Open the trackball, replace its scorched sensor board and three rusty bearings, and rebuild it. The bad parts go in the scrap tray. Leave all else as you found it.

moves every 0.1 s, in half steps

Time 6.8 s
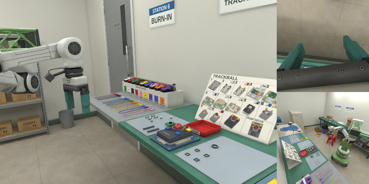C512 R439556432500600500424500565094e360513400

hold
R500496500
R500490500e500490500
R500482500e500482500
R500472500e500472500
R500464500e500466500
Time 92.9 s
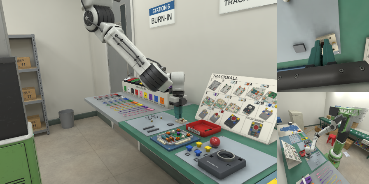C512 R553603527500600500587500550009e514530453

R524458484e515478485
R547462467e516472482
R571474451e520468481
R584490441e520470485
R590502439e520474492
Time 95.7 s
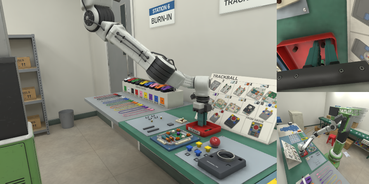C512 R581608507500600500587500550016e521523453

R500466500e506482484
R497460503
R476458516
R454462530
R432474545e485510489
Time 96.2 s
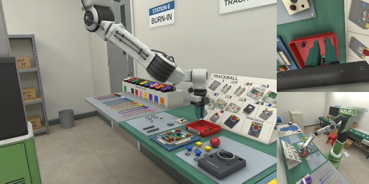C512 R577598511500600500587500550016e520521449

R422486552e484516498
R415496557e483524505
R415500557e483528511
R415504557e483528516
R415506557e482528520
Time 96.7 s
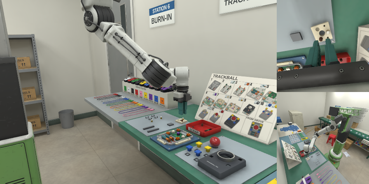C512 R558597523500600500587500550016e516527450

R415510557e482530525
R417512556e482532529
R419514555e483532531
R424518551e483530533
R441522540e485524528
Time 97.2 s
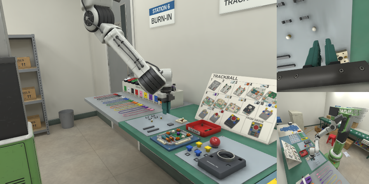C512 R535600539500600500587500550016e511535457

R459522528
R479514513
R492506506
hold
hold
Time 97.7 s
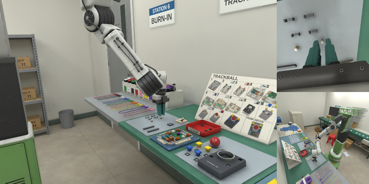C512 R529603543500600500587500550016e509537460

hold
R499510498
R499522498
R497524499
R497518499500500500484
R500510500
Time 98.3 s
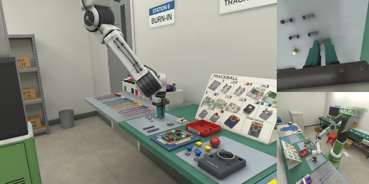C512 R529608543500600500587500550016e508538461

R500504500
hold
hold
hold
hold
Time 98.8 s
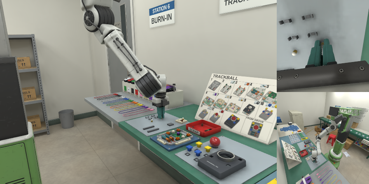C512 R529608543500600500587500550009e508539461

hold
hold
R500484500
R504468498
R515456489e516482487
R528454480
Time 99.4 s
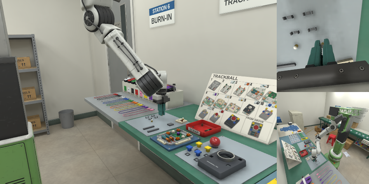C512 R531602541500600500587500550009e509537460

R550458469
R563470459
R573482452e518470471
R574494454e520472475
R564508461e513480484
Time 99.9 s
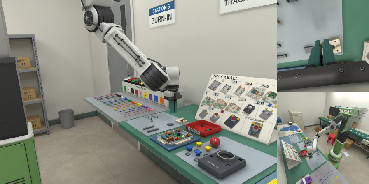C512 R548597531500600500587500550009e514530453

R548520469e505490491
R527528482
R510530494
R500520500
hold
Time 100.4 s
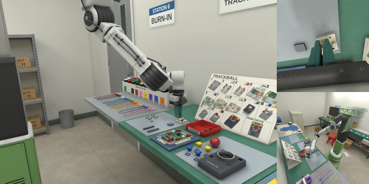C512 R553603527500600500587500550009e514530452

hold
hold
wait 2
R498512501
R499524503
R499522503
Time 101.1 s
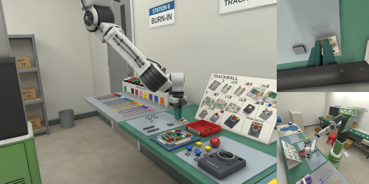C512 R552605528500600500587500550009e513531453

R500510500
hold
hold
R500500500
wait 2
R500496500
R500494500500492500500
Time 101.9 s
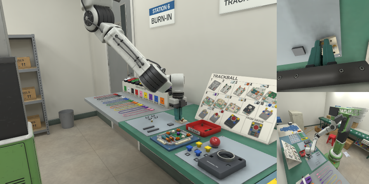C512 R552606528500600500586500550009e513531454

R500496500500456500500e525472492
R500498500500416500500
R500500500500396500500e551442492
R498500501500398500500
R499500498500434500500
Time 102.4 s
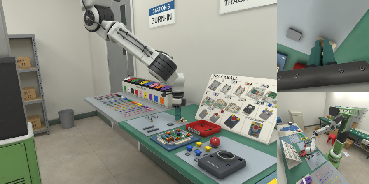C512 R553606528500600500530500595009e522521452

R499502498500474500500
hold
R500502500
hold
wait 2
R500496500
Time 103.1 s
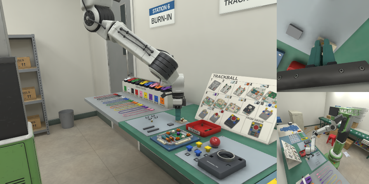C512 R552607528500600500525500597009e523519452

R500494500500504500500
R500496500500522500500
R500498500500540500500e487518499
R499500498500550500500
R499500498500550500500
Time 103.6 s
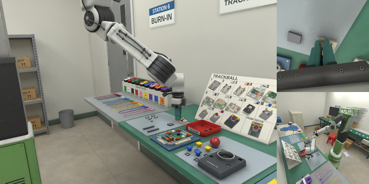C512 R553606528500600500548500588009e521523452

R498502501500532500500
R501504502500512500500
hold
R500502500
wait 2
R500508500
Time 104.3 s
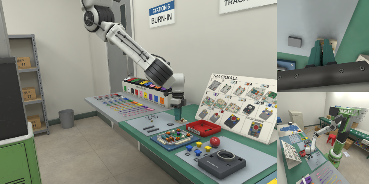C512 R552606528500600500560500580009e519525452

R500512500
R500516500
R499518498
hold
hold
R497510499e503496503
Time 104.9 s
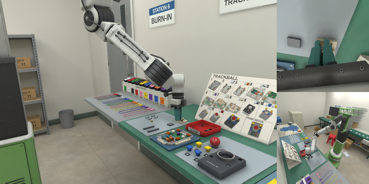C512 R553607528500600500560500580009e518526452

R497502499500500500510
R497500499500500500507
hold
R500500500
hold
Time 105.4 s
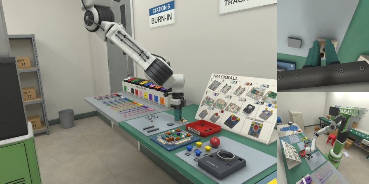C512 R552607528500600500560500580018e519525452

hold
R500496500500502500500
R500480500500514500500
R501466497500528500500
R511468485500536500500
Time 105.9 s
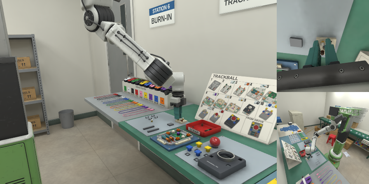C512 R553603528500600500568499574016e518525451

R520482475500538500500
R523496471500538500500e489506489
R519504477500534500500
R512502486500522500500
hold
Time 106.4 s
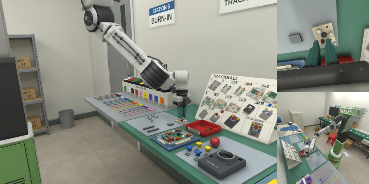C512 R557602522500600500586500550016e514527449

R499500498
hold
hold
R498512501
R498522501
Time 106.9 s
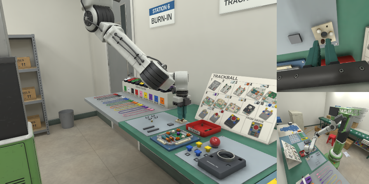C512 R557603522500600500587500550016e514528449

R498524501
R500518500500500500484
R500510500
R500504500
hold
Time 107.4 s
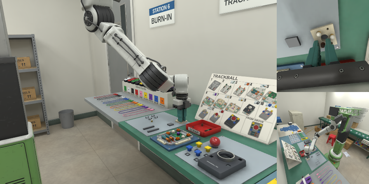C512 R557607522500600500587500550012e513529450

hold
hold
hold
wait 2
R500494500
R500484500
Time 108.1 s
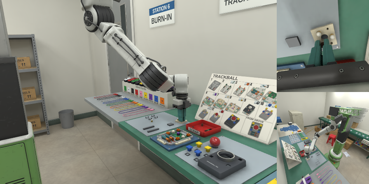C512 R557606522500600500587500550009e513529450

R500472500
R502464495e511484489
R520462475e512474478
R539466449
R555482429
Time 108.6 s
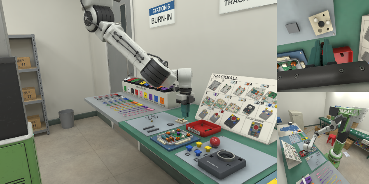C512 R562597515500600500587500550009e515525446

R561498423e504474472
R554510432
R540514451
R520510475
hold
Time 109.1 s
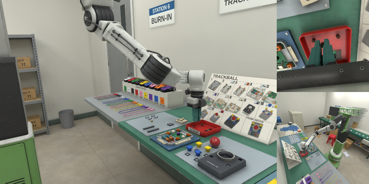C512 R572600502500600500587500550009e515521441

R500500500
hold
hold
R498514501
R500528500
R500538500
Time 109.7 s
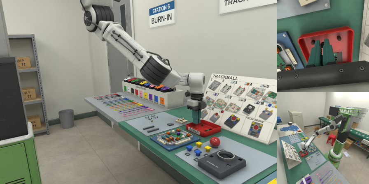C512 R572604502500600500587500550009e515522442

R500536500e501510513
R500526500
R500512500500500500510
R500504500500500500507
hold
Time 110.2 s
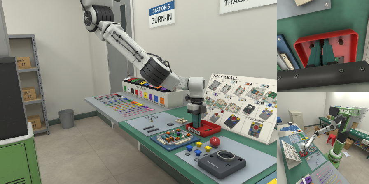C512 R572608502500600500587500550010e515524444

R500500500
hold
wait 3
R500490500
R500478500
R500466500
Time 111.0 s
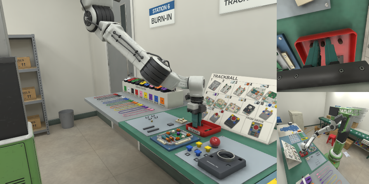C512 R572606502500600500587500550016e515523444

R494460502
R473458513
R449462523e488498481
R426474535e483506485
R414486542e477516492
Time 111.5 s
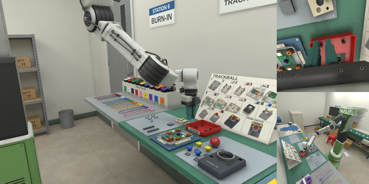C512 R563597507500600500587500550016e512522439

R407496547e472526501
R405500548e474528504
R404504546e475530508
R406506545e475530513
R406508545e477530518
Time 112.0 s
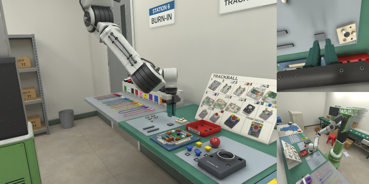C512 R539597519500600500587500550016e505530441

R407512547e479530522
R410516544
R415518542
R433522532
R453522524
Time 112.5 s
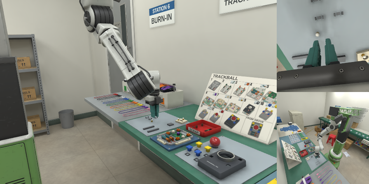C512 R517601530500600500587500550016e499537447

R477516512
hold
hold
hold
R498510501
R497522499
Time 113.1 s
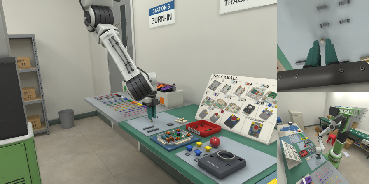C512 R514604532500600500587500550016e498539448

R497524499
R500518500500500500484
R500510500
R500504500
hold
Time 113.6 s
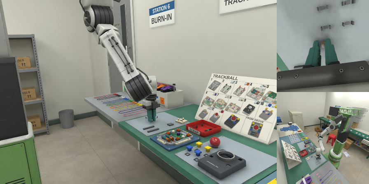C512 R514608531500600500586500550015e498540448

hold
R500500500
hold
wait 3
R500484500
R502468499
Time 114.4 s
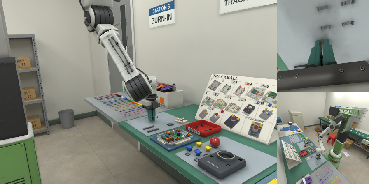C512 R514607532500600500586500550009e498539448

R519452494e517486493
R542444491e525480492
R568450487e529476492
R587464481e532476493
R601476478e533474495
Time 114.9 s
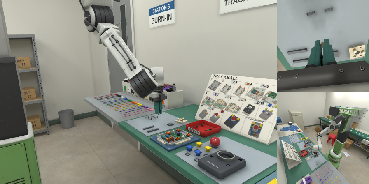C512 R527595529500600500587500550009e504535446

R603486477e534474499
R605496476e534474503
R601508478e534478508
R586522482e526484511
R564534487
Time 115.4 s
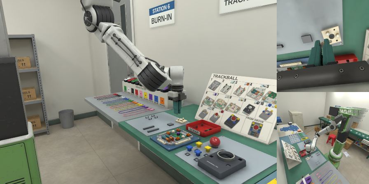C512 R550595523499600500586501550009e512529448

R534536493
R512532497
R500518500
hold
hold
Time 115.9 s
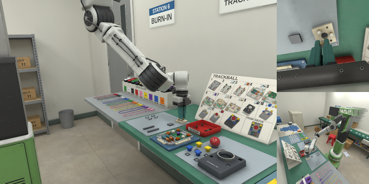C512 R557602522500600500587500550009e512530450

hold
hold
R501514497
R503524497
R501522497
R502510499
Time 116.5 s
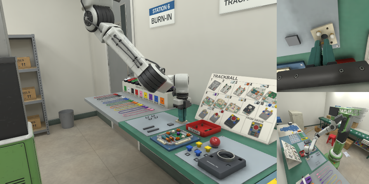C512 R557606521500600500587500550009e512531451

R500504500
hold
R500502500
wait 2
R500508500
R500512500
R500516500
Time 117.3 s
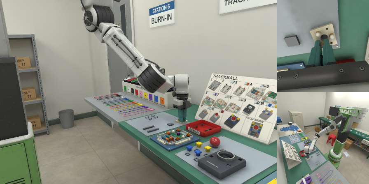C512 R557607521500600500586500550009e512531451

R500518500
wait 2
R497510499e504498498
R497502499500500500510
R497500499500500500507
hold
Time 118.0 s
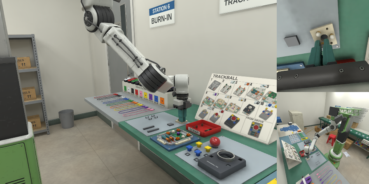C512 R557607521500600500586500550009e512531451

R500500500
hold
hold
R500496500
R500480500500496500500
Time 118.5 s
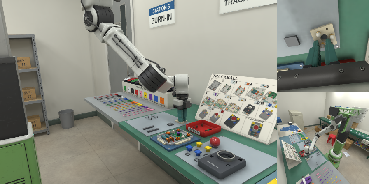C512 R557607521500600500586500550016e512531451

R500466500500494500540
R499472503500492500540
R499486507500492500540
R498494512500492500540
R498498512500494500540
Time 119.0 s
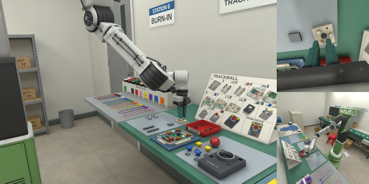C512 R557601523500600500583500556022e514529450

R498500512500494500535
R498502512500492500500
R498502512500492500500
R499502507500492500500
R500500504
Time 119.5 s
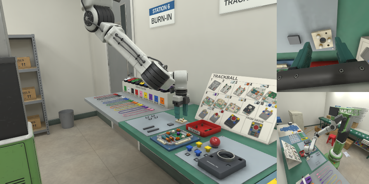C512 R557602525500600500579500561057e515528452

hold
hold
hold
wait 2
R499518498e501500502
R499534498
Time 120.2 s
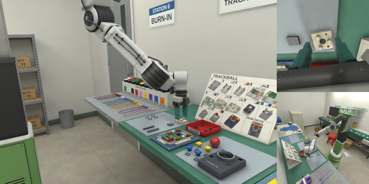C512 R557603526500600500579500562057e515528452

R500534500
R498526501500500500487
R498514501
R498506501
R500502500
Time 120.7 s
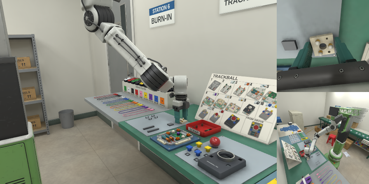C512 R556609526500600500579500562055e514530454

hold
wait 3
R500496500
R500490500
R500480500
R498472496
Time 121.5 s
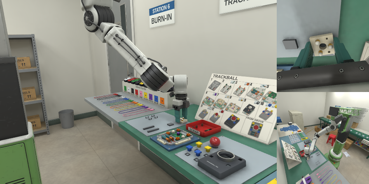C512 R557607526500600500579500562050e514530453

R495462483500502500500
R490454465500504500500e494482459
R484456440500506500500e481478439
R479462418498506501500
R475472404501508502500
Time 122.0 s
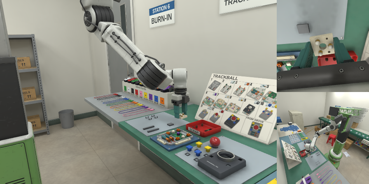C512 R553597514501600500581499559050e510526441

R473482403501508502500
R472490401498506501500e442476427
R472496401498506501500e441472431
R473502399498506501500e436474435
R473510403500506500500e436478444
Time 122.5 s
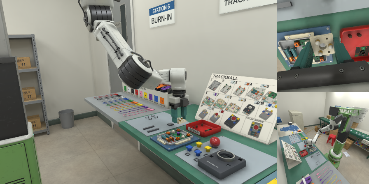C512 R546595488500600500584500554050e494520422

R477522419500506500500
R483534438500506500500
R493538466
R497534488
R499522498
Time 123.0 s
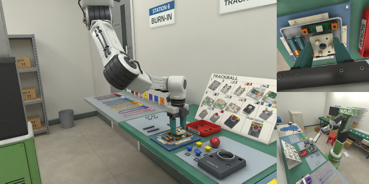C512 R542602475500600500586500550050e484520417

R500512500
hold
hold
hold
R501500502
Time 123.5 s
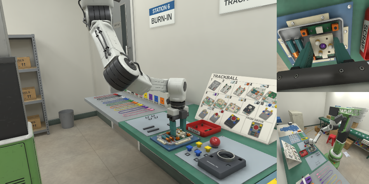C512 R542604475500600500586500551050e484520417

hold
R499498503
R498498501
R497500499
hold
